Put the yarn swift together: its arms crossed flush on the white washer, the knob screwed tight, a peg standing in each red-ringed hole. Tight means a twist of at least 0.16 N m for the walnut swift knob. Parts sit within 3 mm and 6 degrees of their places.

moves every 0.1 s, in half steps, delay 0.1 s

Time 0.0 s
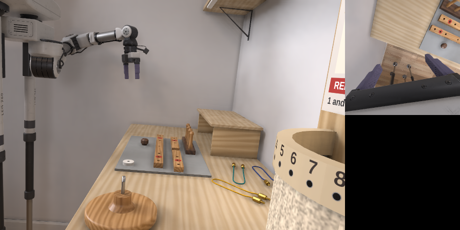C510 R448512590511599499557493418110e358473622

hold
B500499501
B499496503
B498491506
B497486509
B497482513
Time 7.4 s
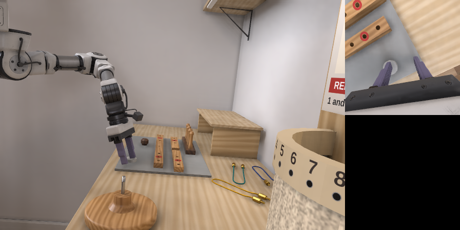C510 R470577462532594493474502403056e414499545

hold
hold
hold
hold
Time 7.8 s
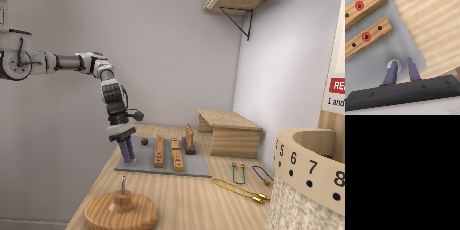C510 R470577462533594494474502403026e414498545

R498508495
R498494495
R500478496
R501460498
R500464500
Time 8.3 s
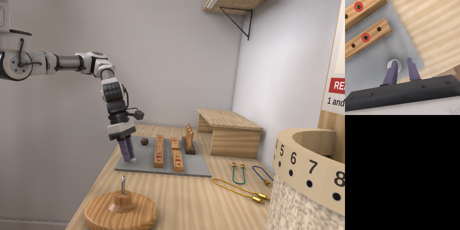C510 R470575462532595492474501404025e413497545

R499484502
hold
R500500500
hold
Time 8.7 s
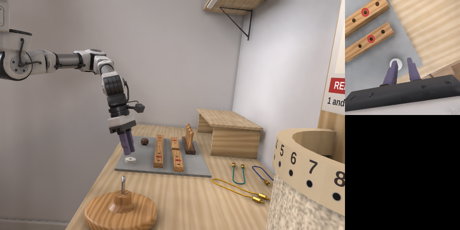C510 R470571462532595492474500403025e412495546

R497496508500496500531
R490490522500488500500
R486490531500488500500
R489496530500494500500
R494500521
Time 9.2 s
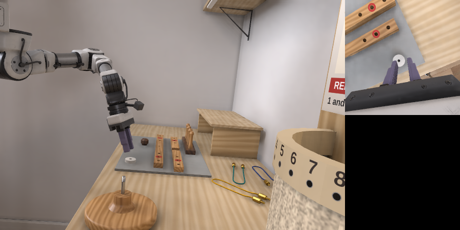C510 R468569466532595494480500402027e409494548

hold
hold
hold
hold
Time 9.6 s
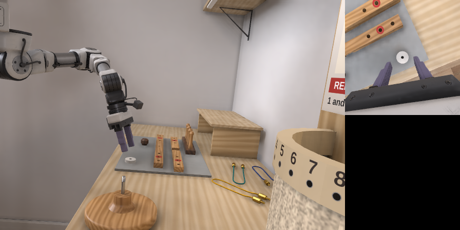C510 R467569468532595494480500402056e406493549

hold
R504514500
R509530499
R511538498
R511538498
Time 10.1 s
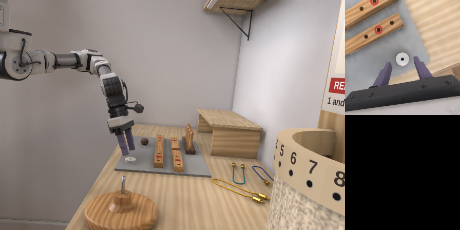C510 R469573468532595494481500402056e407495549

R507532498
R506524500
hold
hold
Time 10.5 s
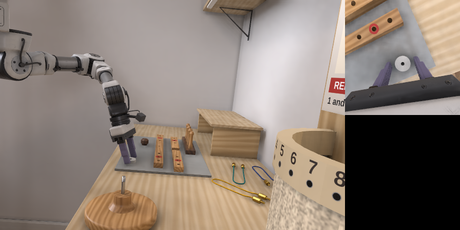C510 R471580468532595494481500402056e409500548

hold
R500502500500500500469
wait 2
R500500500
hold
